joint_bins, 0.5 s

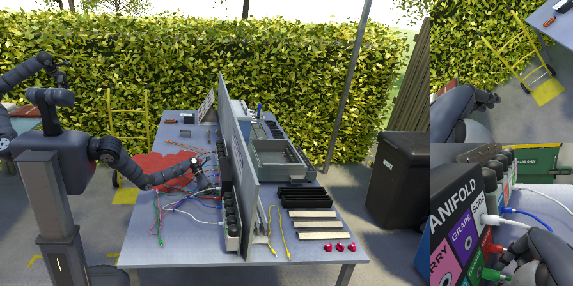R joints 23 20 56 71 -60 -91 133, 248 -746 58, -4 -64 -76, -100 6 0, 4, tips 7 34 124, 16 61 126, 6 46 62, -10 44 55, -22 42 50. L joints 129 33 -82 85 91 -99 52, 530 143 589, 0 0 -100, -100 0 0, 96, tips 15 12 123, 21 -106 124, 4 -106 125, -13 -107 122, -28 -104 102. Torso joints 761. Base. Camera -1119 -630 1081, 89 -7 -45, -6 -100 4

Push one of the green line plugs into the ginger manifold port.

128 128 128 128 128 128 128 8 135 131 129 127 130 127 128 126 138 128 125 137 128 126 136 128 128 128 128 128 128 128 255 128 128 128 128 128 128 128 128 128 128 128 128 128 128 128 128 128 128 128
